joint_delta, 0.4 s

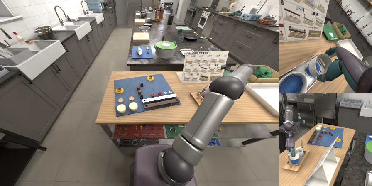R joints 41 53 -18 48 16 44 -2, 558 -541 990, 0 0 -100, 61 -79 0, 79, tips 15 0 125, 24 94 125, 6 94 125, -11 43 56, -22 42 51. Torso joints 626. Base. Head 0 48. Camera 21 151 1511, 67 0 -74, 0 -100 0

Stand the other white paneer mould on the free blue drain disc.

R498507505529502464496485t501518501i499489502m500491499r500500500l500500500 B500500500
